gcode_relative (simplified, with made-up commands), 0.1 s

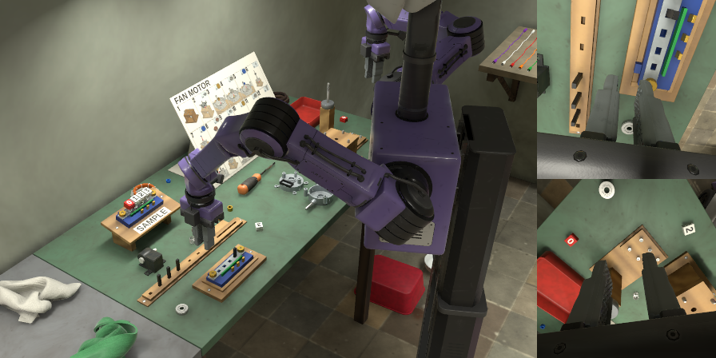R 125 -705 1041, 0 0 -100, -56 83 0, 32. L 508 62 930, 0 0 -100, -90 43 0, 19. Base. Camera 159 1236 1916, 13 -82 -55, -99 -15 -1

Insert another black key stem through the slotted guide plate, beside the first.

T2 G91 G1 X21.0 Y13.9 Z-3.2
